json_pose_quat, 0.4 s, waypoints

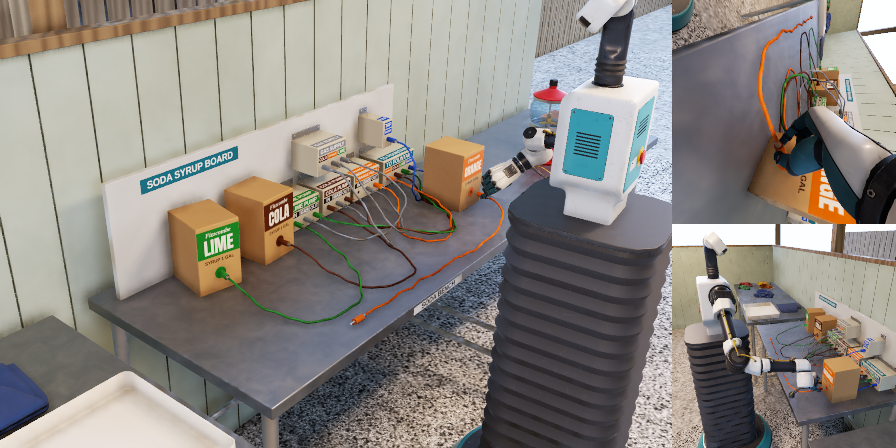R 430 -450 60, 67 -6 -74, 9 100 0, 2, tips 15 35 124, 16 60 125, 7 45 63, -10 43 56, -22 42 51. Base. Camera -431 1680 1053, 51 -74 -44, -82 -57 1
{"arm": {"position": [0.430, -0.450, 0.060], "rotation": [0.360, 0.041, 0.932, -0.014], "gripper": 0.002, "thumb": [0.015, 0.035, 0.124], "index": [0.016, 0.060, 0.125], "middle": [0.007, 0.045, 0.063], "ring": [-0.010, 0.043, 0.056], "little": [-0.022, 0.042, 0.051]}, "base": [0.000, 0.000, 0.000]}

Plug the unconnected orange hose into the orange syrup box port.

{"arm": {"position": [0.429, -0.450, 0.060], "rotation": [0.359, 0.042, 0.932, -0.015], "gripper": 0.000, "thumb": [0.016, 0.047, 0.121], "index": [0.018, 0.048, 0.121], "little": [-0.021, 0.041, 0.051]}, "base": [0.000, 0.000, 0.001]}
